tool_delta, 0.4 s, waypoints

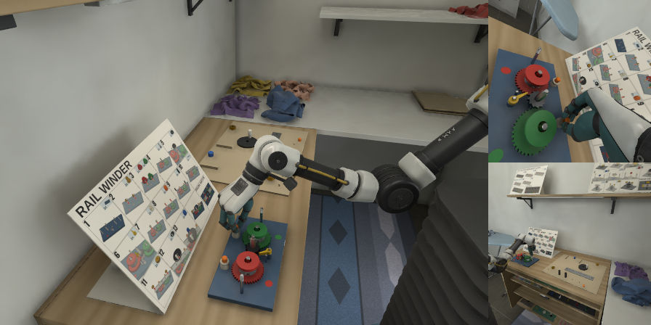R -18 586 602, -5 100 7, -80 1 -60, 4, tips 15 36 124, 24 55 126, 7 57 125, -10 43 56, -22 42 51. Base. Camera 642, 0 54 84, 100 0 0

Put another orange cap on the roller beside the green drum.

R500500503500500500496t500515495i498494498m499491496r500500500l500500500
